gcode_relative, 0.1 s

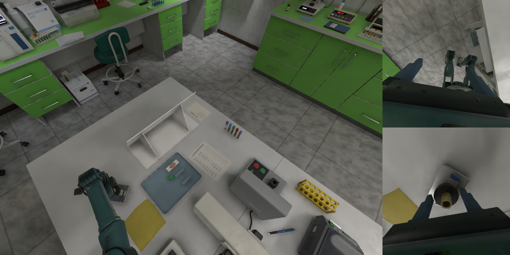R 459 -347 57, 0 0 -100, 88 47 0, 66. L 326 243 313, 0 0 -100, 0 -100 0, 110. Base. Camera 257 -692 860, 55 -7 -84, -10 -99 1

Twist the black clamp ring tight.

T1 G91 G1 X0.0 Y0.0 Z0.0 A0.0 B0.0 C6.2 S66.0
